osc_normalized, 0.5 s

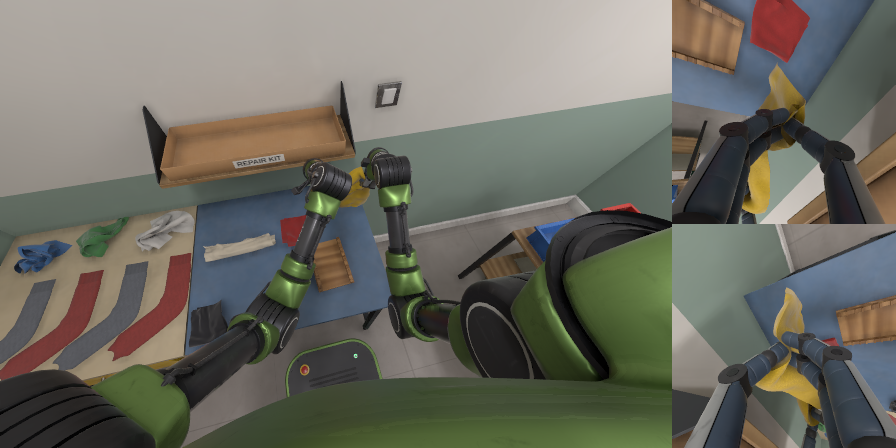R 616 -243 1076, 37 9 -92, -90 29 -34, 0, tips 0 -3 145, 12 6 147, -12 4 147. L 616 -84 1077, 37 -7 -93, 87 36 33, 0, tips 0 7 146, 12 -3 146, -12 -4 147. Base. Camera 101 -18 1690, 51 -12 -85, -23 -97 0

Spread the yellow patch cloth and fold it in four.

[0.001, 0.002, 0.001, 0.000, 0.000, 0.000, 1.00, 0.000, 0.000, 0.000, 0.000, 0.000, 0.000, 0.000, 0.000, 0.000, 0.000, 0.000, 0.000, 0.000, 0.000, 0.000, 1.00, 0.000, 0.000, 0.000, 0.000, 0.000, 0.000, 0.000, 0.000, 0.000, 0.000, 0.000, 0.000]
